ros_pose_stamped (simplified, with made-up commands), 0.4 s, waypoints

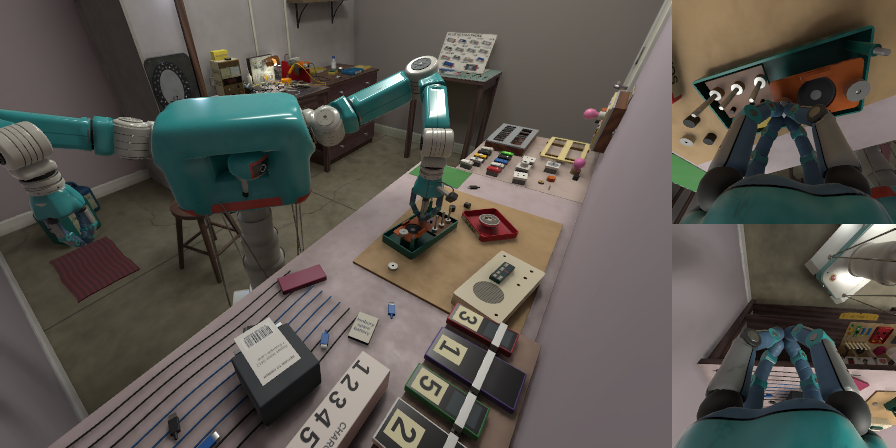R 369 -318 177, 0 1 -100, 3 100 1, 5, tips 0 -9 124, 9 0 124, 0 9 123, -9 0 123. L 317 503 79, 1 0 -100, 85 -52 1, 5, tips 0 9 124, 9 0 123, 0 -9 124, -9 0 124. Base. Camera 984 138 598, -79 13 -60, 18 98 -2
right_pose: {position: {x: 0.3686, y: -0.3181, z: 0.1773}, orientation: {x: 0.014, y: 1.000, z: 0.003, w: 0.000}}
right_gripper: {position: 0.0047}
right_thumb: {thumb_x: 0.0000, thumb_y: -0.0090, thumb_z: 0.1235}
right_index: {index_x: 0.0094, index_y: 0.0000, index_z: 0.1237}
right_middle: {middle_x: 0.0000, middle_y: 0.0090, middle_z: 0.1234}
right_ring: {ring_x: -0.0094, ring_y: 0.0000, ring_z: 0.1228}
left_pose: {position: {x: 0.3171, y: 0.5031, z: 0.0794}, orientation: {x: 0.872, y: 0.490, z: 0.001, w: 0.003}}
left_gripper: {position: 0.0049}
left_thumb: {thumb_x: 0.0000, thumb_y: 0.0090, thumb_z: 0.1236}
left_index: {index_x: 0.0093, index_y: 0.0000, index_z: 0.1234}
left_middle: {middle_x: 0.0000, middle_y: -0.0093, middle_z: 0.1236}
left_ring: {ring_x: -0.0095, ring_y: 0.0000, ring_z: 0.1236}
base: {forward: 0.0000, left: 0.0000, turn_left: 0.000}

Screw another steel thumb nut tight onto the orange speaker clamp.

right_pose: {position: {x: 0.3689, y: -0.3181, z: 0.1771}, orientation: {x: 0.015, y: 1.000, z: 0.004, w: 0.001}}
right_gripper: {position: 0.0041}
right_thumb: {thumb_x: 0.0000, thumb_y: -0.0088, thumb_z: 0.1234}
right_index: {index_x: 0.0098, index_y: 0.0000, index_z: 0.1234}
right_middle: {middle_x: 0.0000, middle_y: 0.0092, middle_z: 0.1234}
right_ring: {ring_x: -0.0092, ring_y: 0.0000, ring_z: 0.1234}
left_pose: {position: {x: 0.3169, y: 0.5030, z: 0.0791}, orientation: {x: 0.539, y: 0.842, z: -0.001, w: 0.003}}
left_gripper: {position: 0.0044}
left_thumb: {thumb_x: 0.0000, thumb_y: 0.0095, thumb_z: 0.1230}
left_index: {index_x: 0.0091, index_y: 0.0000, index_z: 0.1233}
left_middle: {middle_x: 0.0000, middle_y: -0.0098, middle_z: 0.1238}
left_ring: {ring_x: -0.0097, ring_y: 0.0000, ring_z: 0.1229}
base: {forward: -0.0002, left: 0.0000, turn_left: 0.000}
